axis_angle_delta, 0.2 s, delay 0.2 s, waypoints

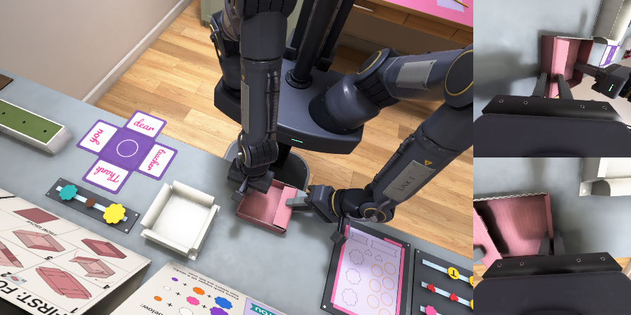R 359 -26 17, 0 -1 -100, 1 -100 1, 6. L 359 112 42, 0 -65 -76, 1 -76 65, 22. Base. Camera 694 9 745, -50 -12 -86, -36 93 9

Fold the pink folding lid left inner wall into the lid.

right position: 0.1 0.1 -0.3; rotation: 0.65 -0.71 -0.28 0.4; gripper: 0.0
left position: 0.1 -0.5 -0.8; rotation: 1.00 -0.01 -0.01 16.5; gripper: 2.2
base: 0.0 0.0 0.0
